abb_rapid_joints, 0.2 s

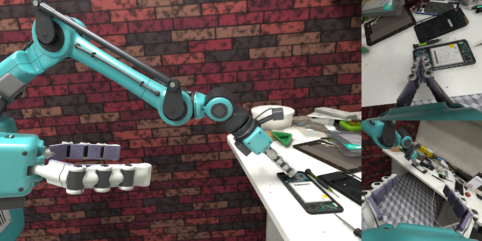R joints 22 19 160 68 52 95, 551 -188 198, 84 45 -29, 50 -85 14, 116. L joints -11 65 123 -11 48 16, 887 50 28, 68 1 -73, 2 -100 0, 0. Torso joints 59. Camera 624 -467 332, -1 96 -28, 100 -1 -7
T_ROB_R: MoveAbsJ [22.2,18.6,159.7,68.5,52.2,95.3], vmax, fine, tool0;
T_ROB_R: g_MoveTo 116.0;
T_ROB_L: MoveAbsJ [-10.9,64.7,123.3,-10.9,47.8,16.0], vmax, fine, tool0;
T_ROB_L: g_MoveTo 0.0;
Set_torso [58.9];

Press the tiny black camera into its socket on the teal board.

T_ROB_R: MoveAbsJ [22.3,18.5,159.7,68.5,52.2,95.2], vmax, fine, tool0;
T_ROB_L: MoveAbsJ [-11.0,60.5,122.1,-11.1,47.9,16.2], vmax, fine, tool0;
T_ROB_L: g_MoveTo 40.0;
